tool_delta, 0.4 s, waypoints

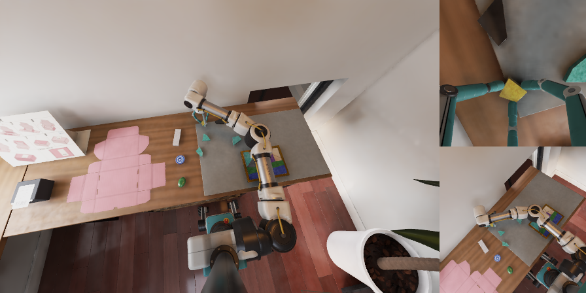R -109 847 549, 0 100 0, -63 0 -77, 31, tips 0 -22 199, 19 11 199, -19 11 199. Base. Camera 1725, 0 92 40, 100 0 0

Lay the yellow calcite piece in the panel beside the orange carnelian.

R500500496500500500481t500514495i481490493m518490494 B500500500
